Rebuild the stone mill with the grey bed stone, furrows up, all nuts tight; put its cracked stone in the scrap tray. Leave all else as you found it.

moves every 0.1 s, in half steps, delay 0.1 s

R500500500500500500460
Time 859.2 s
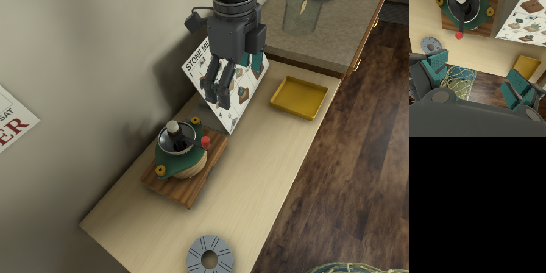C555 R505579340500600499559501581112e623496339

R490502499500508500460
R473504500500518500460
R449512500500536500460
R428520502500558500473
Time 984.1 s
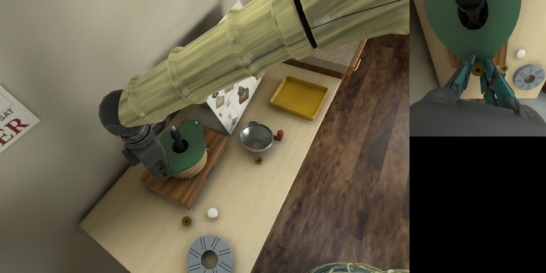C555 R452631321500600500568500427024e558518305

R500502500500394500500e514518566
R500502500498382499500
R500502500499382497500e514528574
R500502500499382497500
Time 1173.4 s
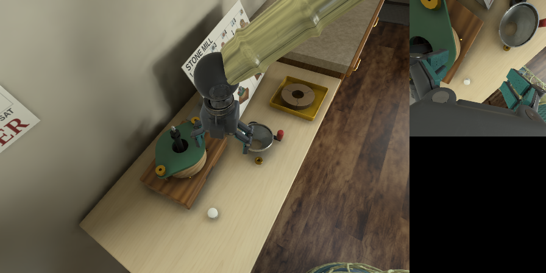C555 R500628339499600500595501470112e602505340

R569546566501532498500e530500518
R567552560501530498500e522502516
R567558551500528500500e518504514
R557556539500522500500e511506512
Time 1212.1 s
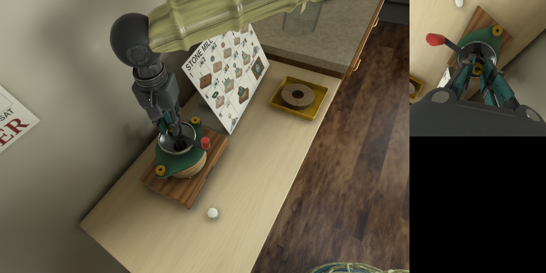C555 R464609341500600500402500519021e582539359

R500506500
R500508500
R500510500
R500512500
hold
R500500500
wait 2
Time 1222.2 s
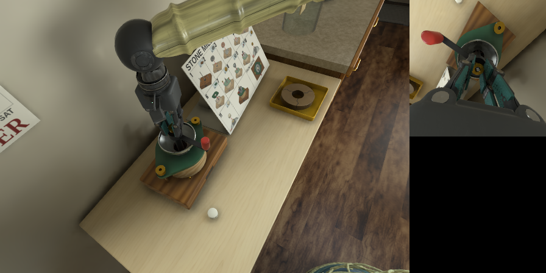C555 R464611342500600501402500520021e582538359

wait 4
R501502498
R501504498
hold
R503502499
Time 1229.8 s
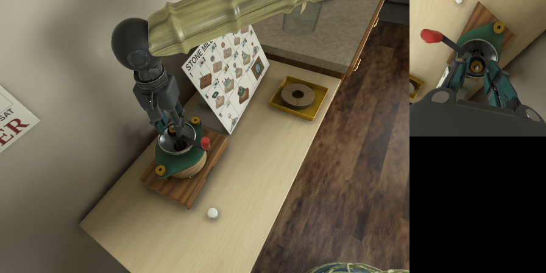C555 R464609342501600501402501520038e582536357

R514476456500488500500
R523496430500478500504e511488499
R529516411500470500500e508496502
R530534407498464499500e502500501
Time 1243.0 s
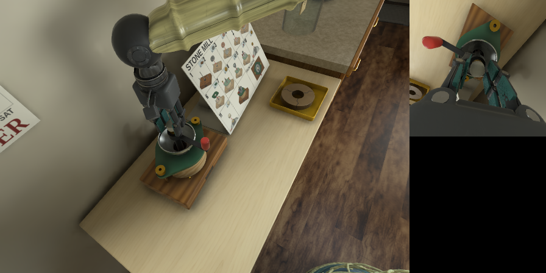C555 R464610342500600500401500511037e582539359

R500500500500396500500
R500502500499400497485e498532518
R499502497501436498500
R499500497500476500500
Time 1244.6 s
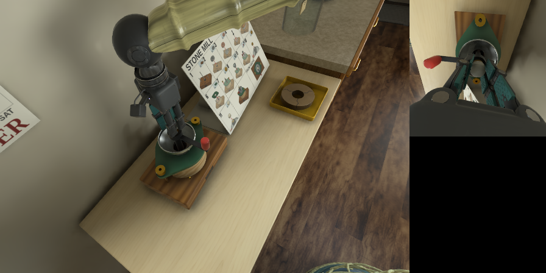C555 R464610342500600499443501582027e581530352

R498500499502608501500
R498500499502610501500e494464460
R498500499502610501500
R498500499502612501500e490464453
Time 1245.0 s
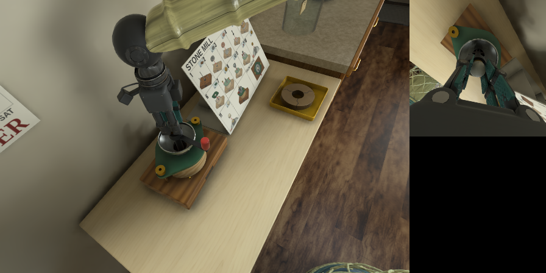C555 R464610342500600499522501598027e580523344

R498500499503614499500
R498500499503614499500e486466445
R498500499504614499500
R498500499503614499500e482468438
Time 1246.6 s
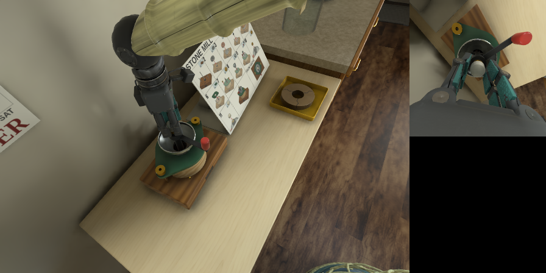C555 R464610342500600500516500401037e568507303

R501500498500406500500
R502500501498388499500e525512571
R501500503499386497500
R500502500500386500500e523518573
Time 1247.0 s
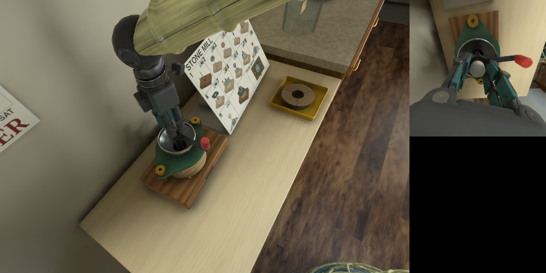C555 R464610342500600500576500435037e573509316

R497500497500386500500
R500500500498384499500
R500500500498384499500e518530567
R500500500498386499500
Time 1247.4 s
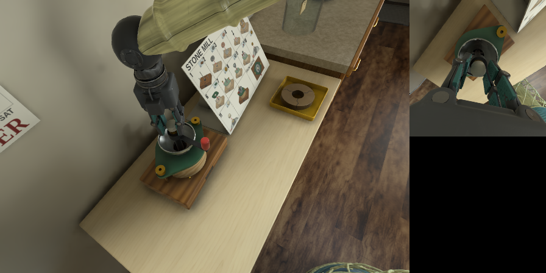C555 R464610342500600500599500516037e577514330

R500500500501386498500e514534559
R501500498500386500500
R501500498498386499500
R500500500498388499500e508538547
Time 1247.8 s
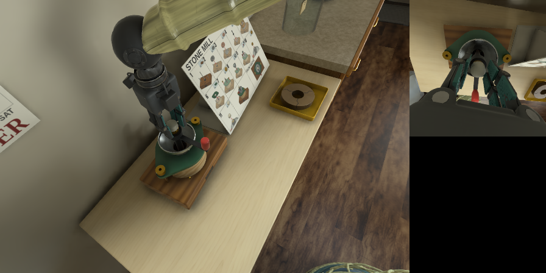C555 R464610342500600500551500586037e580521342

R500500500500390500500
R500502500500392500500e505538542
R499500497501392498500
R500500500501390498500e502536534
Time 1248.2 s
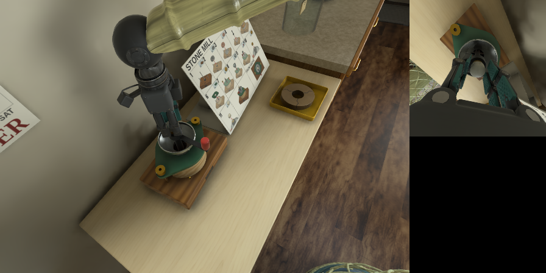C555 R464610342500600500470500596037e581529351

R500500500498390499500
R500500500498392499500e503536530
R501500498500392500500
R501500498500392500500e500534525
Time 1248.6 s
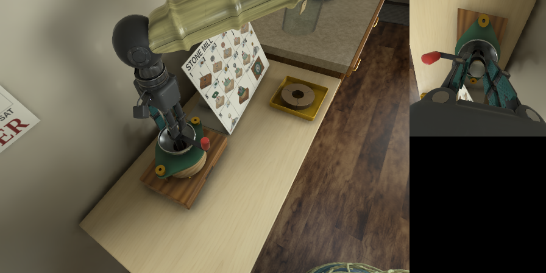C555 R464610342500600500410500543037e582537358

R501500498501394498500
R500502500501396498500e498534520
R500500500498396499500
R500500500498412499485
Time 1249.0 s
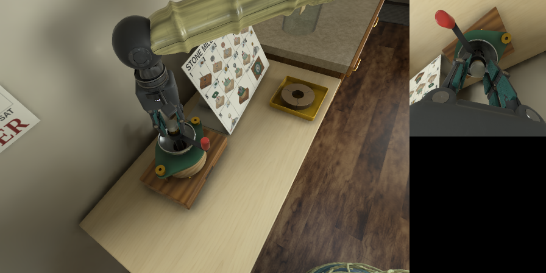C555 R464610342500600500407500464037e582544362

R500498500500454500500
hold
hold
R499500497500500500500
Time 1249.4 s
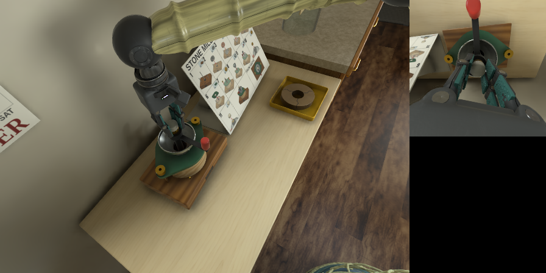C555 R464610343500600500422500438028e582545363

R499500497500500500493
R499500497500500500504
hold
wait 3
R501500498500544500500e501494498
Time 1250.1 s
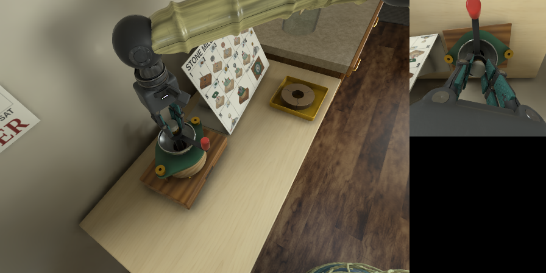C555 R464610343500600500422500438028e582545363

R499500497500588500500
R499500497500604500500e499474483
R499500497502604501500
R499500497502606501500e501468477
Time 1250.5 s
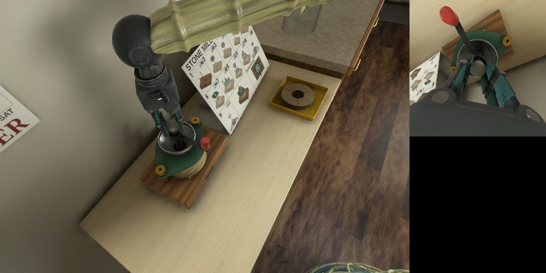C555 R464610343500600500400500495028e582540360

R499500497502608501500
R499500497501610503500e500466475
R499500497501610503500
R499500497502608501500e497466470
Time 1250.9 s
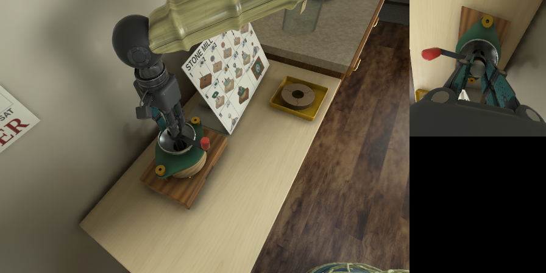C555 R464610342500600500428500570028e582532354

R496500499502608501500
R496500499502610501500
R498500499502610501500e493464462
R498500499502610501500
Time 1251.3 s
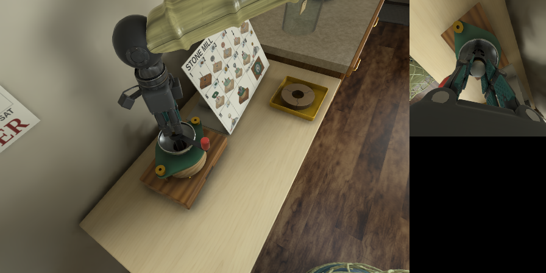C555 R464610342500600499503501600028e581525346

R498500499502612501500e492464453
R498500499502614501500
R498500499502614501500e488466446
R498500499502614501500
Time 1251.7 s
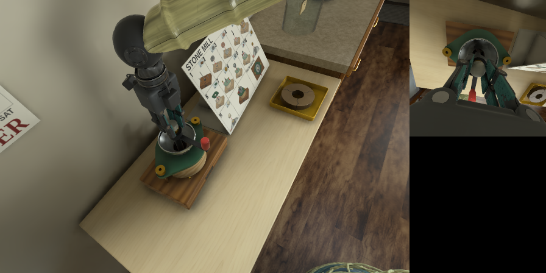C555 R464610342500600499577501563027e579517336

R498500499503616499500e484468440
R498500499503616499500
R500500500503614499500e479474434
R500500500503614499500
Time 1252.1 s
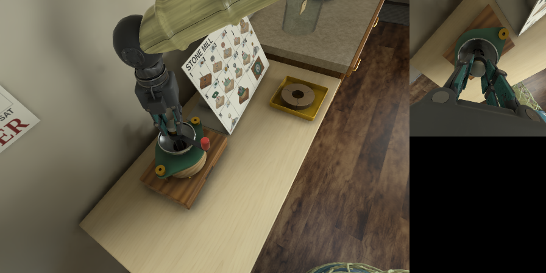C555 R464610342500600499598500481027e575511323

R500500500503614499500e477482429
R500500500503614499500
R500500500503616499500e473490428
R501500498503602499510
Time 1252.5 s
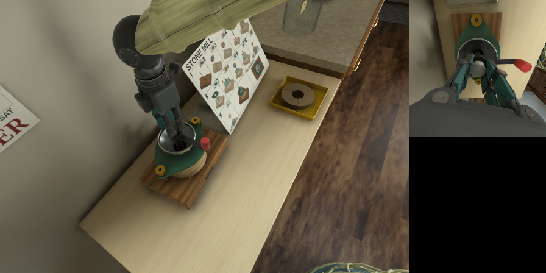C555 R463610342500600499549499413027e570508308

R501500498503556499500
R500498500502516501500
hold
R502500501500484500500
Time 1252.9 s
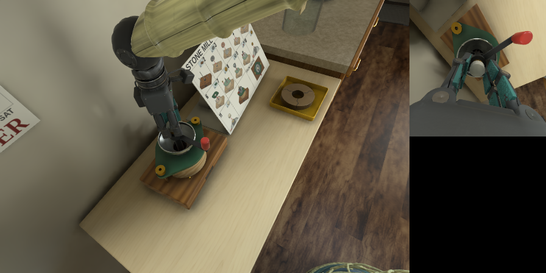C555 R463610342500600500515500401038e568507302

R501502498501440498500
R500500500501402498500e523508564
R499500502498386499500
R501500503498382499500
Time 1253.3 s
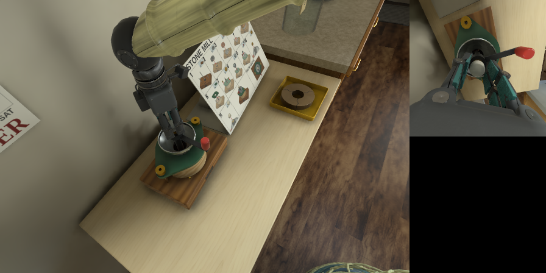C555 R463610342500600500562500421038e572509314

R501500498498382499500e523518571
R499500496498384499500
R500500500498384499500e518528567
R499500502500384500500
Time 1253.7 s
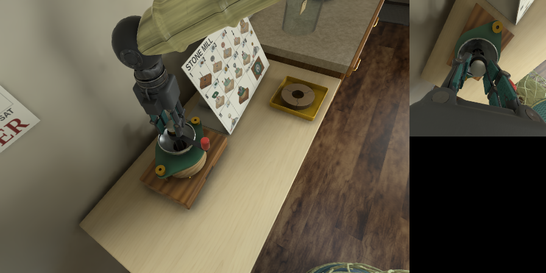C555 R464610342500600500600500499038e577513329

R500500500500384500500e516534562
R499500497498384499500
R500502500498386499500
R500500500500388500500e509536549
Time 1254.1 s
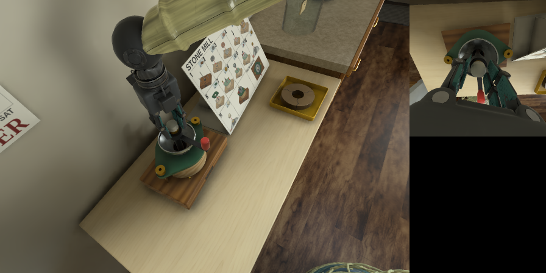C555 R464610342500600500564500577038e580521341

R501498498500390500500
R501500498499390497500
R500502500501388498500e504538539
R498502499500388500500
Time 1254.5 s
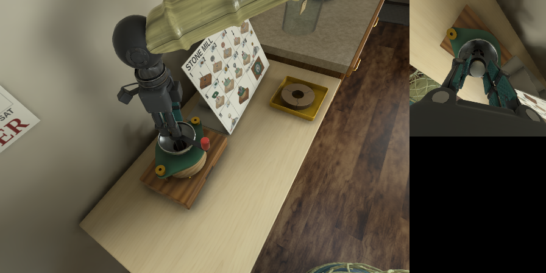C555 R464610342500600500485500599038e581529350

R500500500498392499500e503536535
R501498498498394499500
R499500497500394500500e501534528
R500500500500394500500
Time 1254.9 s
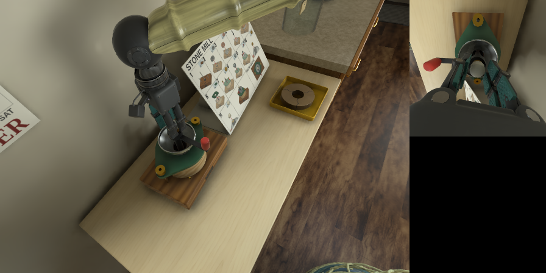C555 R464610342500600500417500556038e582536357

R500502500498394499500e500534525
R500500500501394498500
R500500500500412500485e499526516
R501498498500452500500
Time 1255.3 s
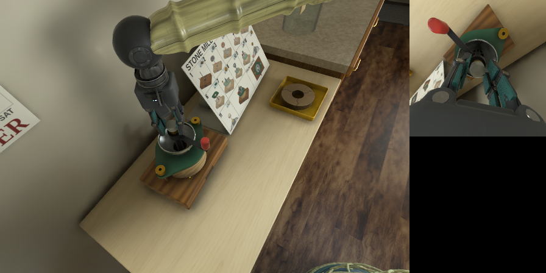C555 R464610342500600500402500481037e582542361

hold
R498500499
R498500499500518500500
R498500499500558500493e499486491
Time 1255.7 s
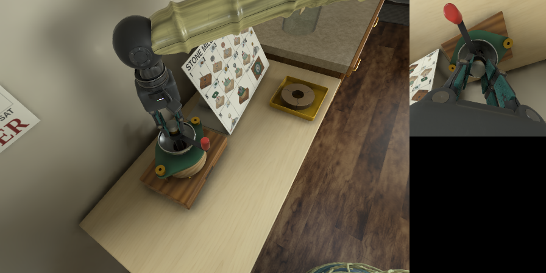C555 R464610342500600500405500469028e582543361

R498500499501594503504
R498500499502606501500e500470479
R498500499502608501500
R498500499501608503500
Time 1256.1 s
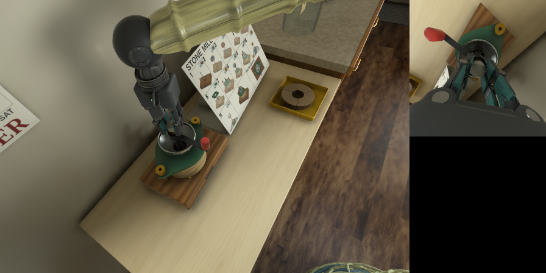C555 R464610342501600500406501535027e582537357

R498500499502608501500e499466472
R498500499502608501500
R498500499502610501500e497464465
R498500499502612501500
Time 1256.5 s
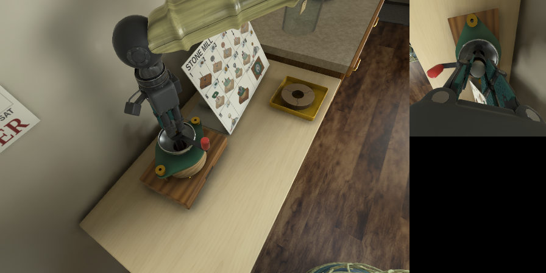C555 R464610342500600499462501592027e581529351

R498500499504612501500e494462460
R498500499504612501500
R498500499502612501500
R498500499503614499500e487466450
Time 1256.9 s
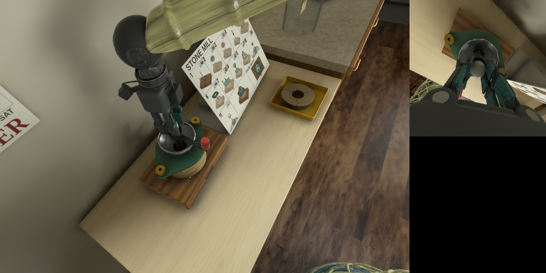C555 R464610342500600499544501590027e580521342

R498500499503614499500
R498500499502616501500
R498500499503618499500e482468438
R498500499503618499500
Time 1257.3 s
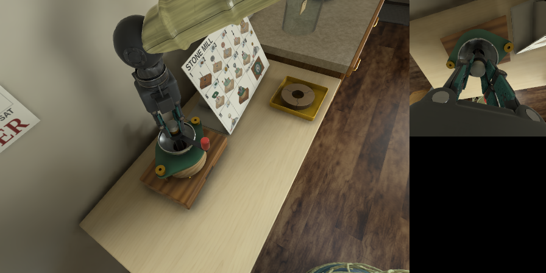C555 R464610342500600499597500523027e577514330

R500500500503616499500e480472432
R500500500503616499500
R500500500503616499500e477480429
R501500498503616499500
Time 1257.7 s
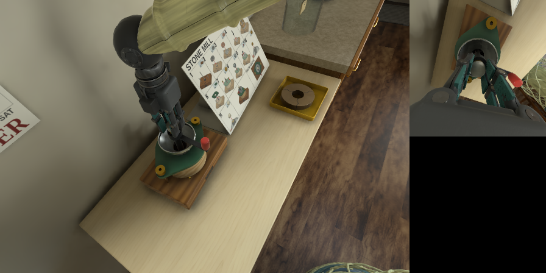C555 R464610342500600499579500439027e573509316

R501500498503616499500e473490426
R501500498503594499500
R501500498503548499500
hold
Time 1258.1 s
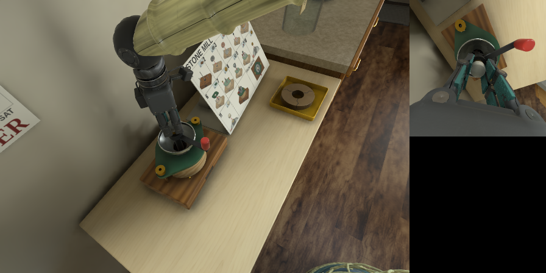C555 R463611342500600499517500401027e569507304

hold
R501500498501500498510
hold
hold
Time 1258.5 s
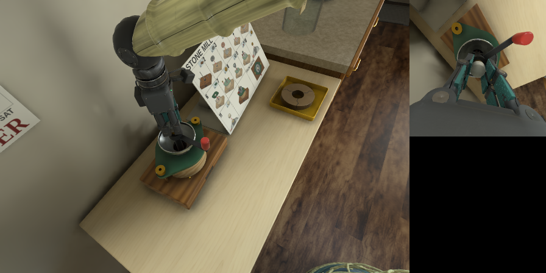C555 R464611342500600499514499401037e568508304

R500498500502498501500
R500498500502494501500
R500500500500456500500
R500500500498412499500e521506559
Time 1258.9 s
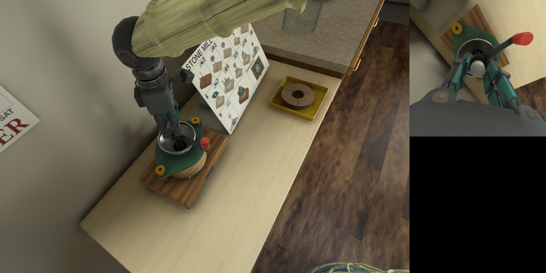C555 R463610342500600500521500402038e569508305

R501500503498390499500
R501502503498386499500e525516573
R499500497500384500500
R499500497500386500500e522522568
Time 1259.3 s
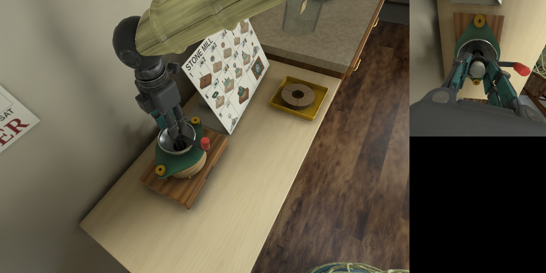C555 R464611342500600500586500449038e574510320

R501500498498386499500
R501500503498386499500
R500500500498386499500e516532562
R499500497500386500500
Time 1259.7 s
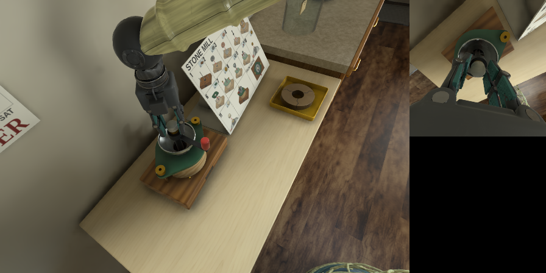C555 R464611342500600500595500533038e578516334

R498500499500386500500e512536554
R500500500499386497500
R500502500499386497500e508538547
R501500498498390499500
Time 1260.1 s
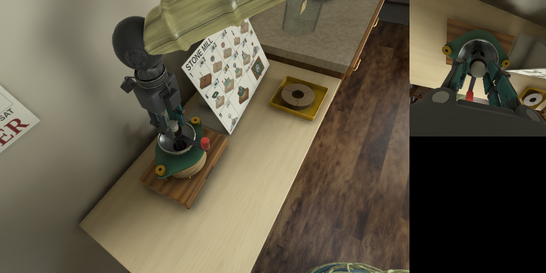C555 R464611342500600500536500593038e580524345

R500500500500392500500e508536540
R500500500500390500500
R500500500498390499500e503538535
R499500497498392499500
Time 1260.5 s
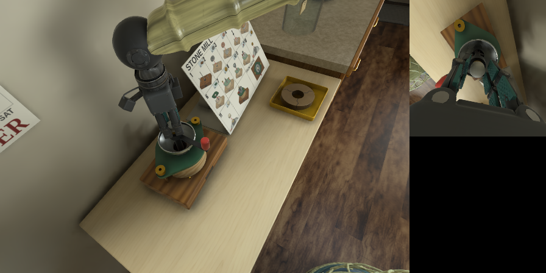C555 R464611342500600500455500589038e582532354

R501500498500392500500e501536530
R501498498500390500500
R500502500500392500500e500534525
R500500500500394500500
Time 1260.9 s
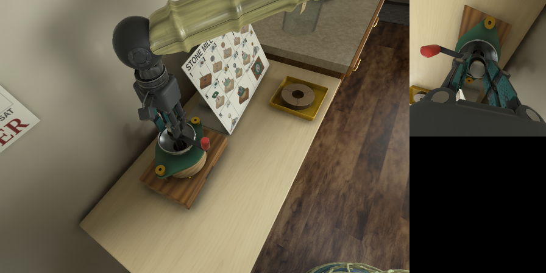C555 R464610342500600500404500527038e582540360

R500500500501396498500e500532521
R501500498501396498500
R499502497498396499500
R498500499498396499500e499530516
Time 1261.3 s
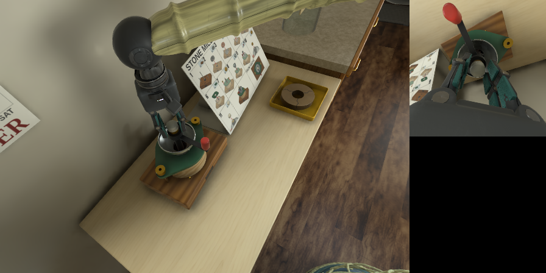C555 R464611342500600500414500450038e582546363

R500500500500402500463
R500500500500436500500
R501498498500476500500
R501498498
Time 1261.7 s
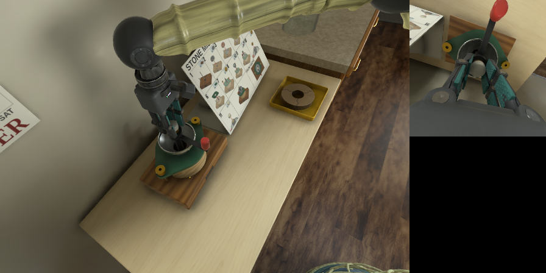C555 R464611343500600500455500411028e582549365

R500498500500506500500
R500498500500540500500e499494496
R500498500500578500500
R501498498500600500500e500476487
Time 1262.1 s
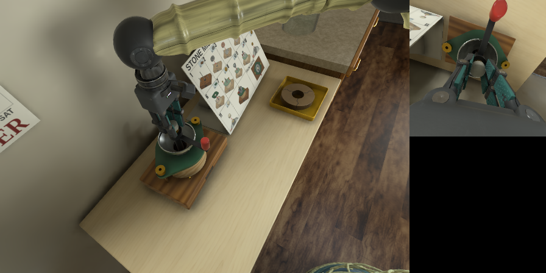C555 R464611343500600500438500422027e582547364

R501498498502606501500
R499498497502606501500e499474483
R499498497500606500500
R499498497500606500500
